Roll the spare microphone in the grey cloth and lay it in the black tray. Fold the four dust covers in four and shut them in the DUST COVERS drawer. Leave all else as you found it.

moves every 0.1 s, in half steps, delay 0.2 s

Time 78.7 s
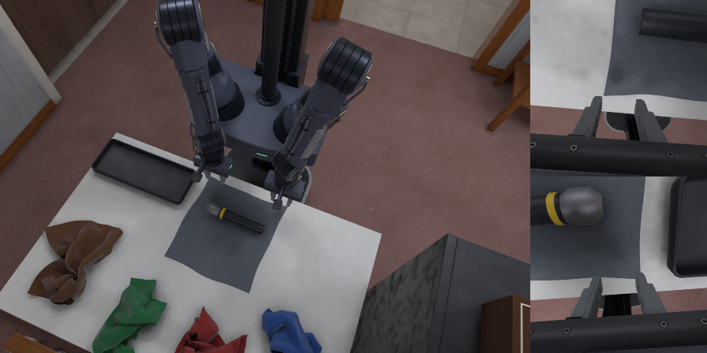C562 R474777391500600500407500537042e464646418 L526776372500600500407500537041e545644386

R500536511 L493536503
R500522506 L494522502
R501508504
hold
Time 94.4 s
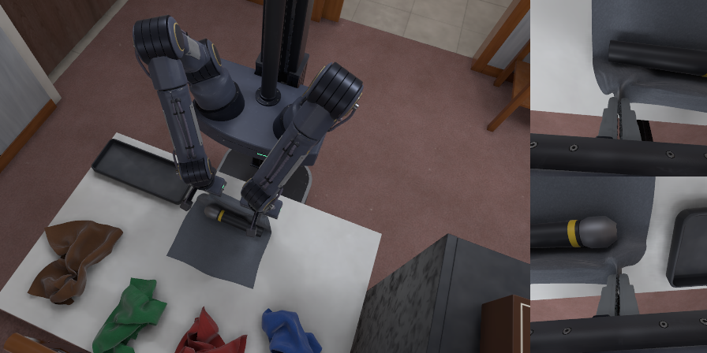C562 R471769377510596525407500537003e450652410 L512769360510596525407500536003e543650376

R490502474517500493500 L490500474517500493500
R490504474517500493500 L490504474517500493500
R490504476519502493500 L489504477517500493500
R489506477519500493500 L490506476519500493500
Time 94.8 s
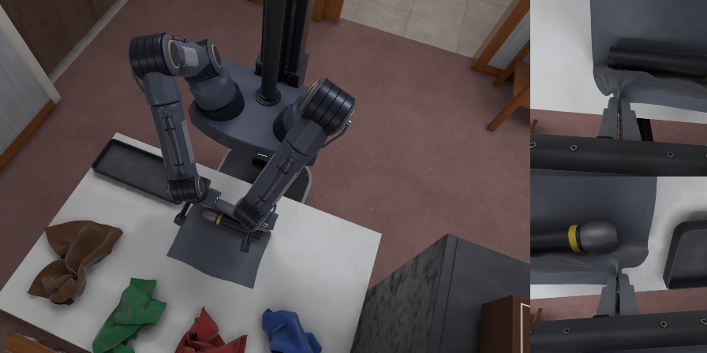C562 R469769371514592536407500537003e448659403 L510769354514592536407500536003e539656369

R491508478517500493500 L490508476519500493500
R491510478517500493500 L491510478517500493500
R492512480515500494500 L492510480515500494500
R490514480515500494500 L492512480513500495500
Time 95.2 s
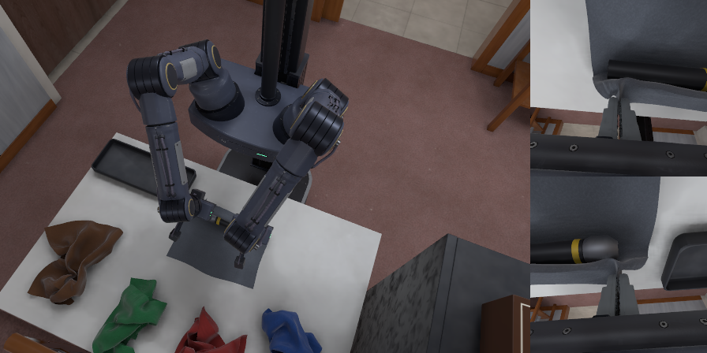C562 R467771366519586548407500537003e446668396 L507771349519586548407500536003e535665362

R490514480515500494500 L492516480515500494500
R491518482515500494500 L493518481515500494500
R493520483514500492500 L493520483515500494500
R494522485512500493500 L494520485513500495500
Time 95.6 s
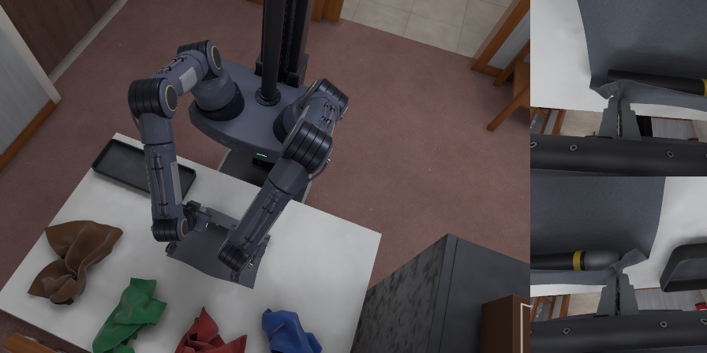C562 R465774361522579557407500537003e445679389 L506774344522579557407500537003e531675356

R494522485511500496500 L492522486511500496500
R495528487512500497500 L493526488511500496500
R496530489509500496500 L496528489509500496500
R498522494506500498500 L498520494506500498500
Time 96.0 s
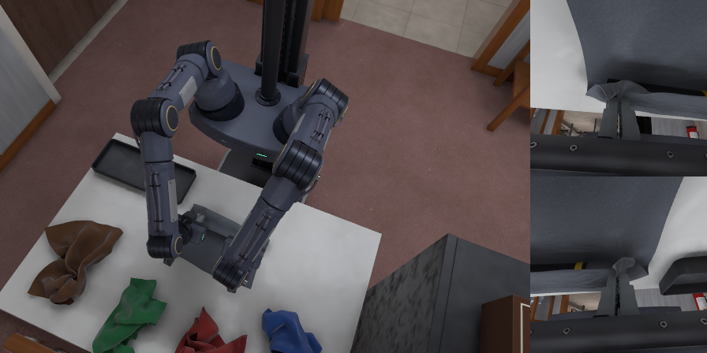C562 R464778358526573564407500537003e445690384 L504778341525573564407500536003e527686352

hold
L502508506500500500500
hold
hold
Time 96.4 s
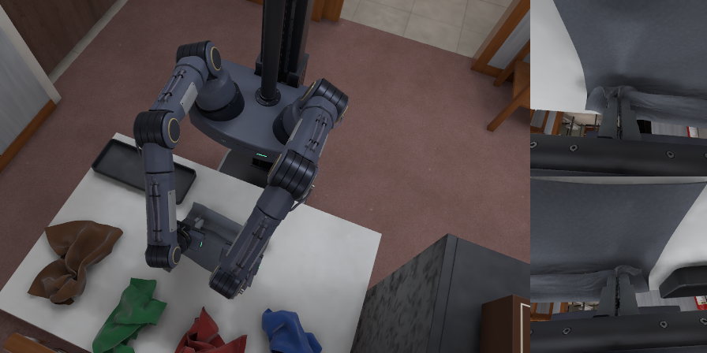C562 R463781356527570566407500537003e445695383 L504780340526571566407500537003e526691351

L503504503
R500504504
R497504499 L499504498
R496506495498500501510 L498506494498500501510
R499504496498500501506 L499506496498500501506
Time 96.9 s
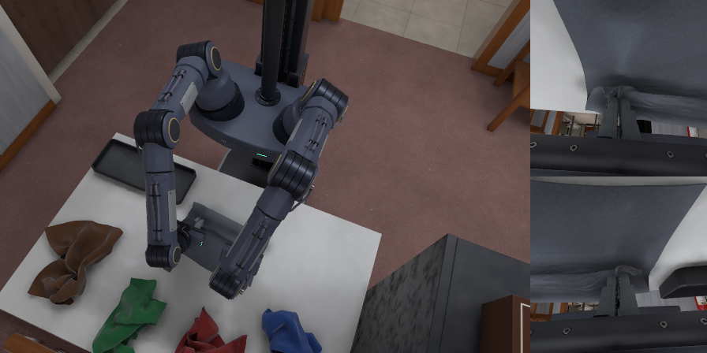C562 R463781356527571566407500537003e445695383 L504780339526570566407500537003e526691351

R500502500
hold
R501498502501500502500
R501498502
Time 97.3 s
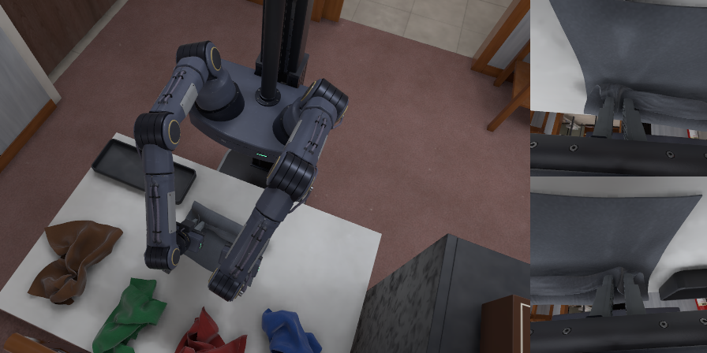C562 R463782355527571565407501537007e445696382 L503781339526571566407500537013e525692351

L500498500
L500498500500500500495
hold
L501498504500500500504
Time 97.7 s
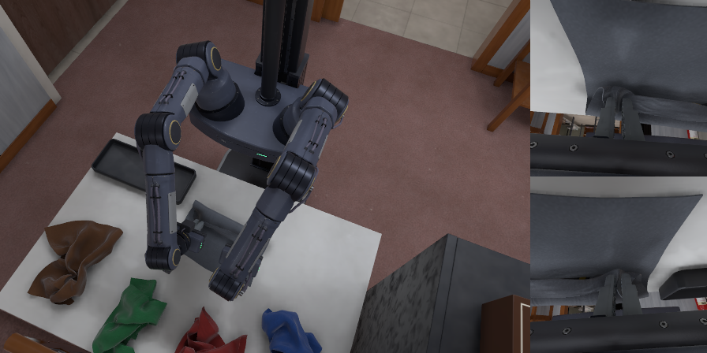C562 R463782355526571566407500537007e445696382 L503781338526571566407500537005e525692351

R501498502500500500509 L501498502500500500511
hold
L501500502
hold
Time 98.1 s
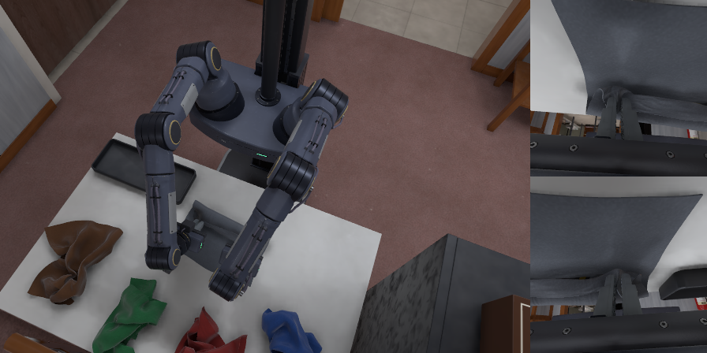C562 R463782355526571566407500537007e445697382 L503781338526571566407500537016e525692351

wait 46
R499498503500500500508 L499498503500500500508
hold
hold
hold
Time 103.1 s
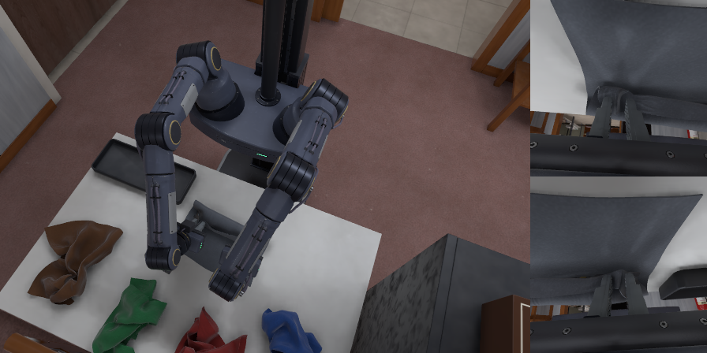C562 R463782355526571566407500537016e445697382 L503781338526571566407500537022e525692351

hold
R498496494 L498496494
R497492486 L493492488
R495488481 L489488483
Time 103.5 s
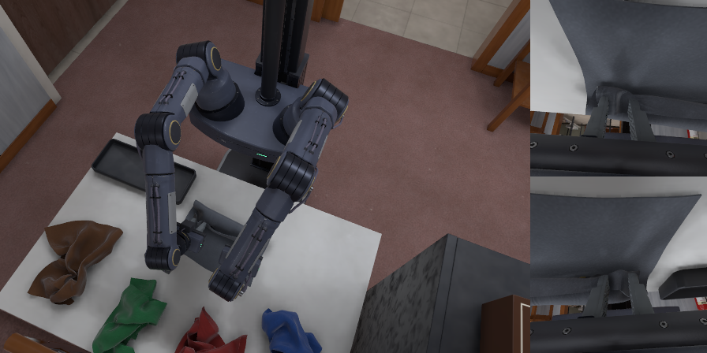C562 R463781355526571566407500537024e445697382 L503781338526571566407500537024e525693350

R495484483498500501500 L490484485498500501500
R498482490494500500500 L493480492494500502500
R501478497491500504500 L496478500491500504500
R503472503491500504500 L498474505491500504500
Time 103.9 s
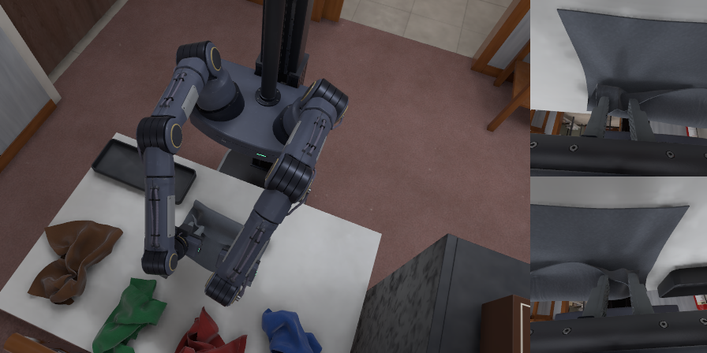C562 R462779351526572565407500537024e446698382 L501778335525572565407500536024e524693351

R505468507489500504500 L498468507489500504500
R506464510489500504500 L501464513489500504500
R510462513489500504500 L503462518489500504500
R507474512 L503474514
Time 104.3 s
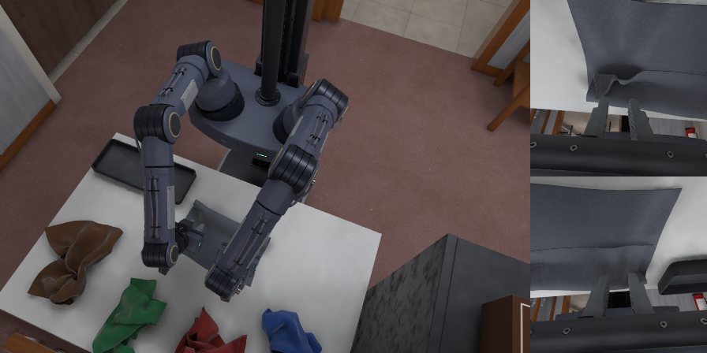C562 R463773352524577559407500537024e446688385 L501772336523577559407500536024e527683354

hold
hold
hold
R518494523498500501500 L508494527498500501500
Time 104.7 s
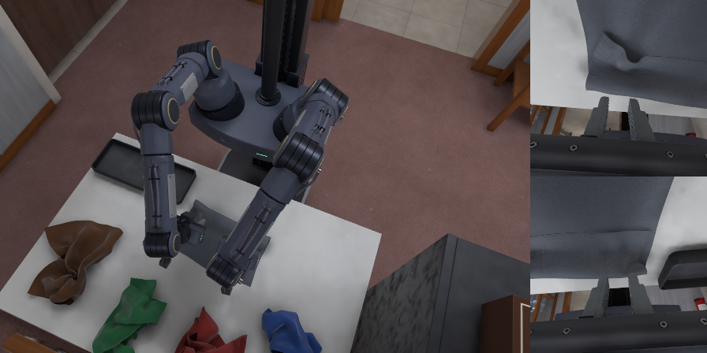C562 R464770353523579557407500537024e446683387 L501769337522579557407500537024e528679355

R532490543496500501500 L517490549496500501500
R541488555494500502500 L522488562494500502500
R535494551494500502500 L519492555494500502500
R530498542496500501500 L514496546496500501500
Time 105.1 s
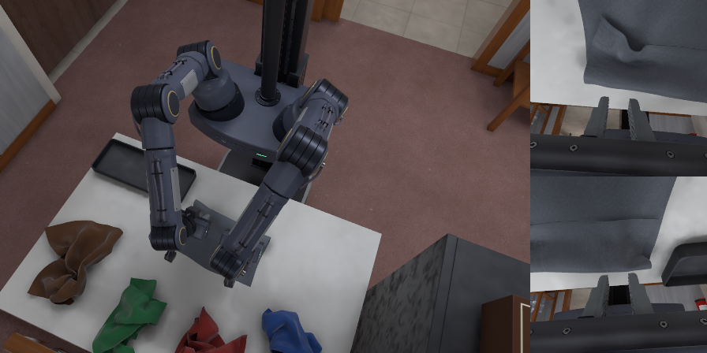C562 R469768359522580555407500538024e447676390 L504768345521580555407500537024e531672359

R522500534496500501500 L513500538496500501500
R516504530 L511506532
R510512526 L510512526
R509524522 L509524522
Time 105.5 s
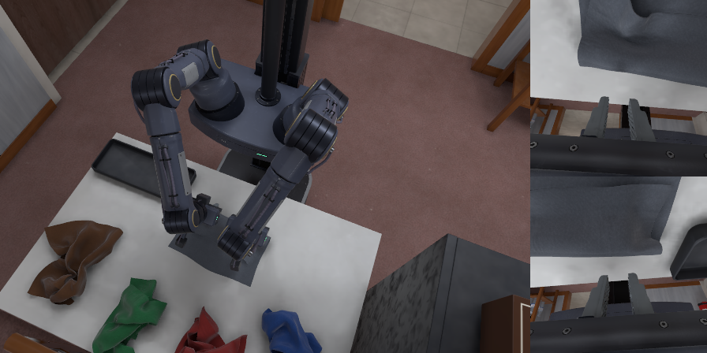C562 R474769367521582553407500537024e448670394 L507769353521582553407500537024e534666362

R509534522 L509534522
R508542520 L508542520
R505546519 L507544519
R504542516 L506542515
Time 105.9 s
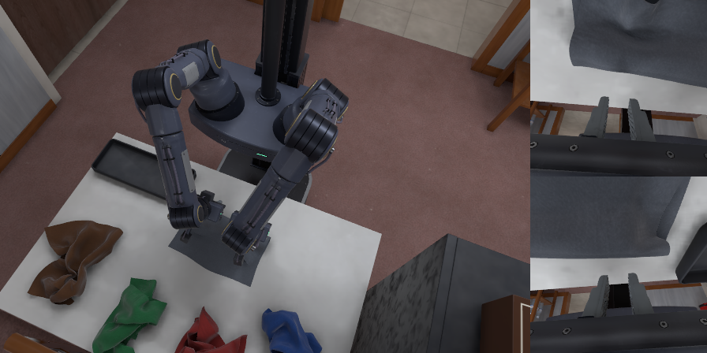C562 R475775371521582553407500537024e449671393 L508775357521582553407500537024e533667361

R503538514 L505538513
R504528509 L504528509
R502520506 L502520506
R499510496 L499510496
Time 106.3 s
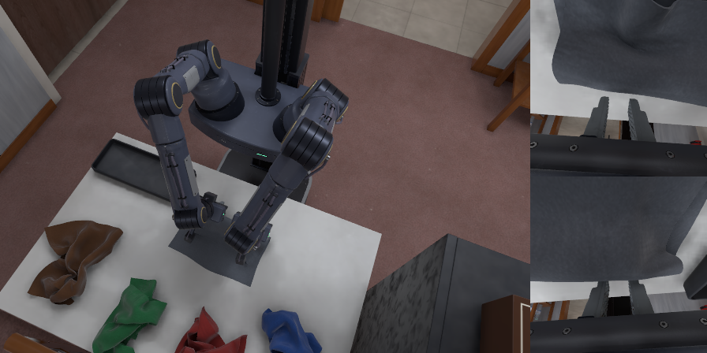C562 R476783373522582553407500537024e449675390 L509783359521582553407500537024e531671359

R494502485 L494502485
R492496480 L492496480
R491496482 L491494482
R492494484 L492494484
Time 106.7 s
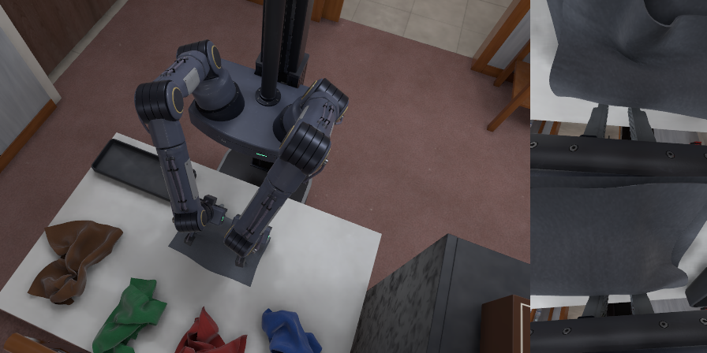C562 R475785371522582553407500537024e449677389 L508784357521582553407500537024e531673358

R493490483 L492490486
R493488483 L494488485
R493486483 L495488487
R492486486 L494488485
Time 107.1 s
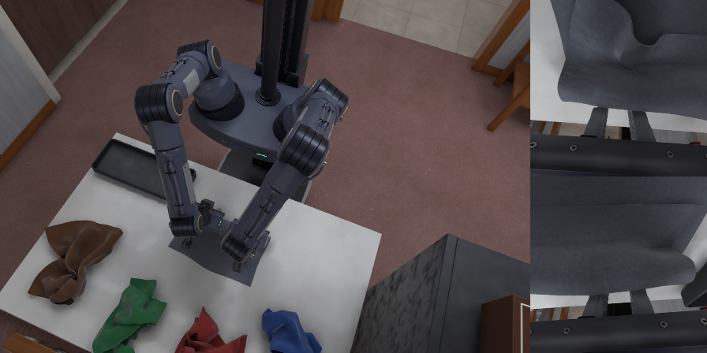C562 R474783367521582553407500537024e449678389 L507783353521582553407500537024e530674357

R492486486 L494488485
R492488484 L494488485
R493488481 L494488485
R493490483 L492488486
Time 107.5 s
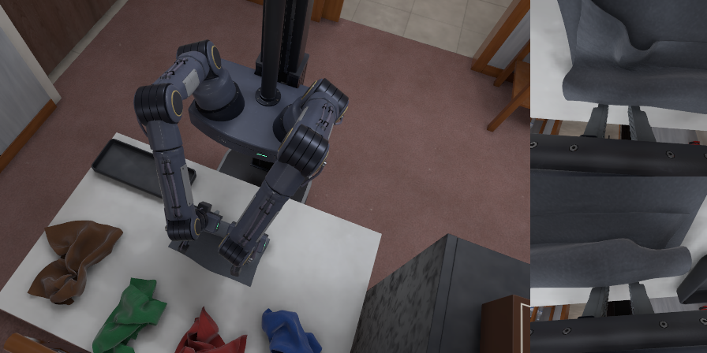C562 R472780364522582553407500537024e448678389 L505780350521582553407500537024e530674357

R494490485 L492490484
R494490485 L494490485
R493488483 L494490485
R493490483 L494490485
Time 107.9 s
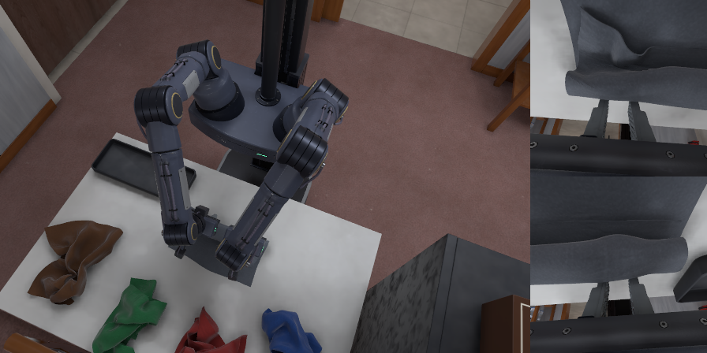C562 R471779360522582553407500537024e448680388 L504778346521582553407500537024e530675357

R492490486 L494490485
R493492488 L494492485
R494492485 L495492487
R495492487 L493492488
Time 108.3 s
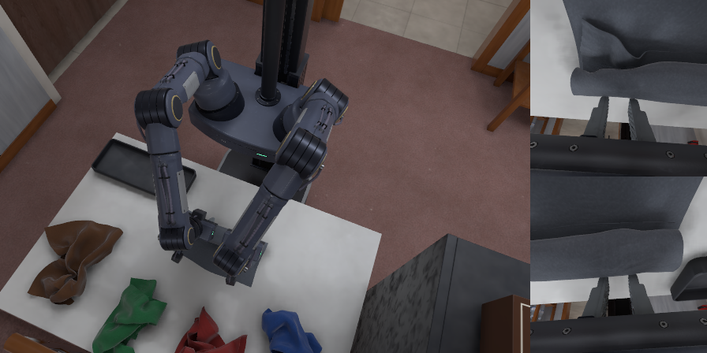C562 R469777357522582553407500537024e448681387 L503777343521582553407500537024e529676356

R495492487 L494492490
R495494487 L495494487
R494494485 L495494487
R492496486 L494496485
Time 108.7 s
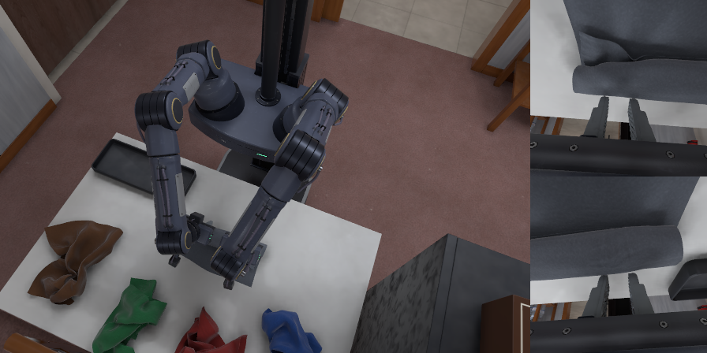C562 R468775353522582553407500537024e448683387 L501775340521582553407500537024e528678356

R492496486 L495496487
R494498485 L494498485
R494498485 L494496485
R492498486 L494498485
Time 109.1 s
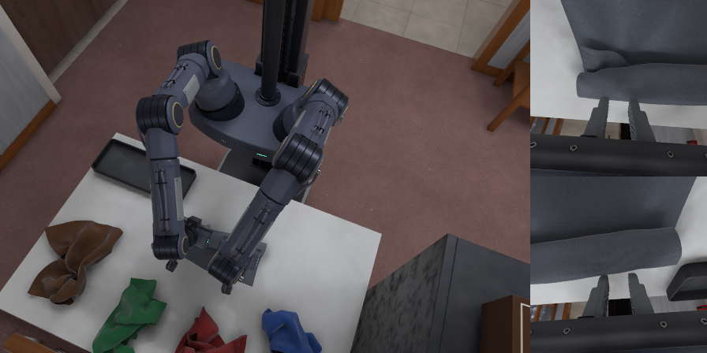C562 R467775350522582553407500537024e448685385 L500775337521582553407500537024e527680355

R492498484 L495498487
hold
R499500498 L497498499
hold
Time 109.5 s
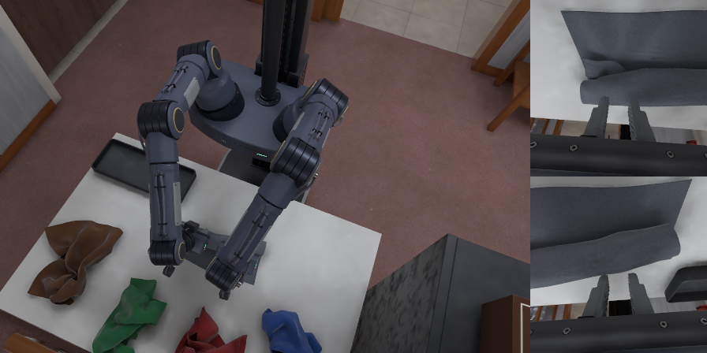C562 R465775347522582553407500537024e448688384 L499775334521582553407500537024e527682354

hold
R503484503494490502505 L507486502
R506470504491480504509 L513472501
R509466505486476503500 L518466502
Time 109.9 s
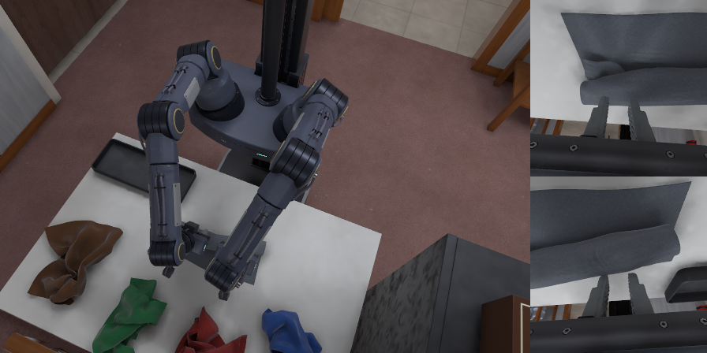C562 R465774347520582553406500535024e449687385 L499774334521582553407500537024e527682354

R507474508486476503512 L518474502
R507480506486472503500 L520482501
R509486505486466503504 L523488499
R508490503486464503500 L526490500
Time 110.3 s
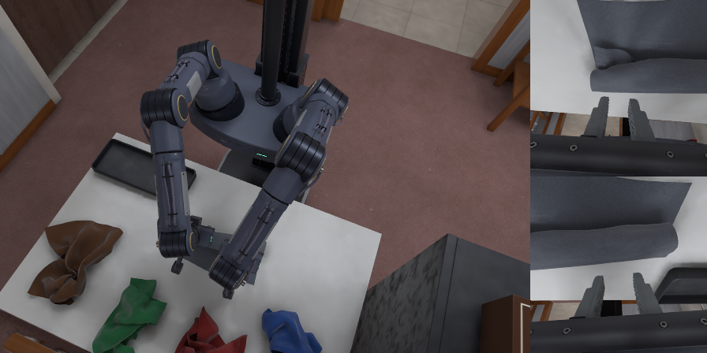C562 R467768348509588547402500518036e452679388 L503769334521582553407500537024e530677355

R510490505486464501503 L529490502
R510490505486466501500 L529490503
R510490505486466501503 L531492503
R512492502484466502500 L533492502
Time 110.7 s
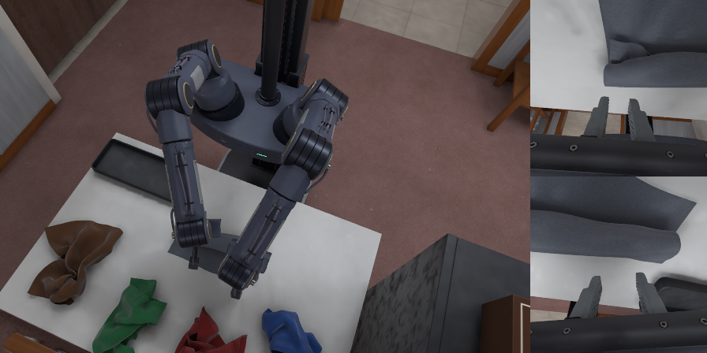C562 R469767348497592539400499492043e456672391 L509767333521582553407500537024e533674356

R512492502484466502503 L535492501
R512492504484464504500 L536492503
R512492504484464504504 L536494503
R514494503486466501500 L535494501
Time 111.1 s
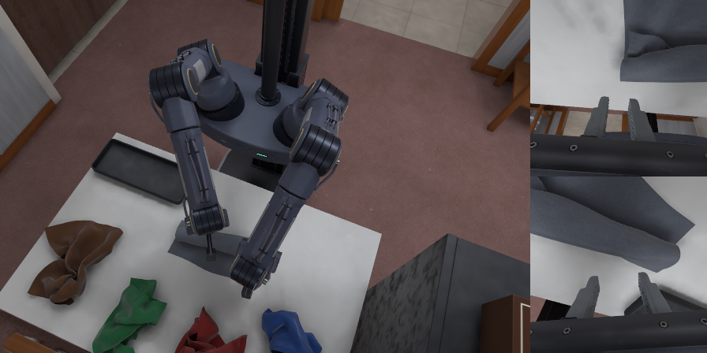C562 R471765348486595527405495468049e459666395 L516766333521582553407500537024e538672357

R512494502486466501503 L533496502
R511494500486466501500 L531496503
R511494500486466501503 L529496503
R511496500484464502500 L527496502
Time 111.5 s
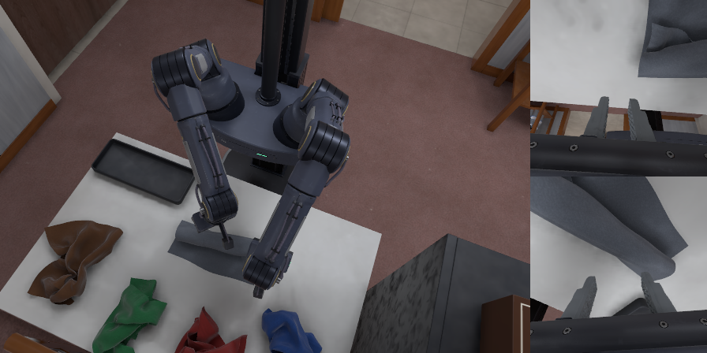C562 R474764348480597512416490447056e460661399 L523765333521582553407500537024e541670357

R508496499484464502504 L522496502
R506496500486466501500 L519496503
R506496500486466501503 L516496502
R506498498484466502500 L512498502
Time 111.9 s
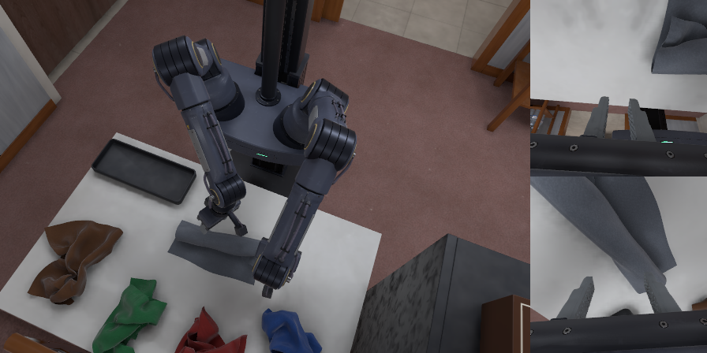C562 R476764348478597496432482429063e461657404 L528765334521582553407500537024e544668358

R503498497484466502503 L508498503
R503500497486466501500 L503498503
R503502497487470499500
R501506497487470499500
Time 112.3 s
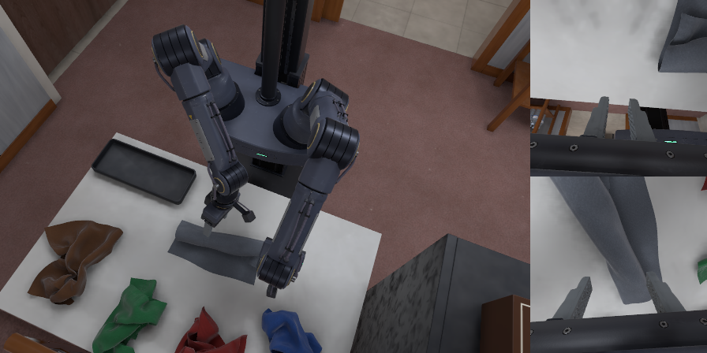C562 R477764347479596481451473417069e461653407 L530764334521582553407500537024e545668358

R501510497487470499505
R503514497487470499500
R503516497487470499503
R501516497485470500500
